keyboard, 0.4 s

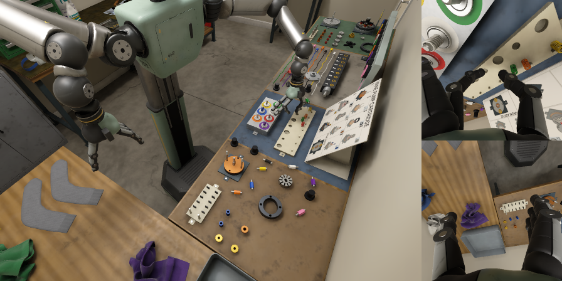R -321 522 384, 0 100 0, 68 0 73, 126, tips 0 -75 145, 23 74 147, 0 74 147, -23 74 147. L 392 833 841, 5 97 -23, 99 -2 12, 23, tips 0 21 145, 23 -102 130, 0 -20 147, -23 -101 131. Base. Camera 1789, -5 78 62, 100 6 0

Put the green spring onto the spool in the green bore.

L> d50 f12 s16 i11 e8 j4
